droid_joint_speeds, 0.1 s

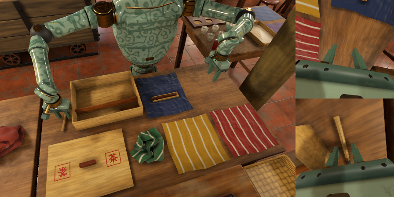R joints 87 81 -97 86 113 -83 40, 433 -550 22, 1 0 -100, -19 -98 0, 35. L joints 101 52 -86 109 130 -114 5, 480 243 163, 0 -1 -100, -100 0 0, 46. Torso joints 269. Base. Camera 1003 -285 813, -57 19 -80, 28 96 3

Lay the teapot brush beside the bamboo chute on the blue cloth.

[-0.02, -0.02, 0.00, -0.03, -0.01, 0.03, -0.02, 0.68, 0.00, 0.00, 0.00, 0.00, 0.00, 0.00, 0.00, 0.58, 0.000, 0.000, 0.000, 0.00]
